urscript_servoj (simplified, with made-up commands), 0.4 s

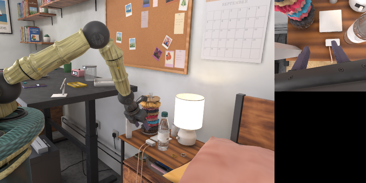R joints 82 55 24 108 -1 -9 -37, 360 -505 253, 45 -34 -82, -57 -82 3, 56. Torso joints 618. Camera -641 -524 672, 97 5 -23, 5 -100 2
servoj([1.4367, 0.9576, 0.4164, 1.8779, -0.0242, -0.1576, -0.6530])
rq_move(126)
set_torso([0.618])

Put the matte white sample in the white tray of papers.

servoj([1.2090, 0.9757, 0.2023, 1.3634, 0.0160, 0.4920, -0.5797])
rq_move(94)
